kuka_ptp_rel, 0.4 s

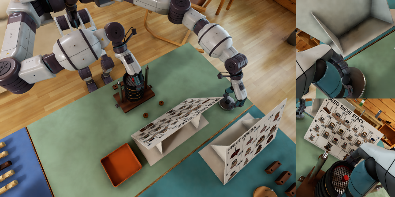R joints 126 24 -80 114 57 -96 83, 693 89 192, 0 0 -100, 100 4 0, 105, tips 21 -4 154, 34 123 156, 9 120 154. L joints 121 43 -92 39 91 -47 1, 1024 562 42, 0 -1 -100, -100 -8 0, 32, tips 21 -32 153, 34 -84 155, 9 -84 155. Torso joints 293. Base. Camera 1147 -133 937, -37 27 -89, 51 86 5

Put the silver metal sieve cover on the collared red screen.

R: PTP_REL {A1 -0.57, A2 0.01, A3 -0.33, A4 0.15, A5 -0.65, A6 0.21, A7 0.21}
R: GRIP(89.4)
L: PTP_REL {A1 -0.04, A2 -0.09, A3 0.04, A4 -0.19, A5 0.06, A6 -0.01, A7 -0.12}
L: GRIP(19.0)
L: SET_thumb({thumb_x 0.2, thumb_y -5.0, thumb_z 0.1})
L: SET_index({index_x 0.0, index_y 8.5, index_z 0.1})
L: SET_middle({middle_x 0.0, middle_y 7.5, middle_z 0.0})
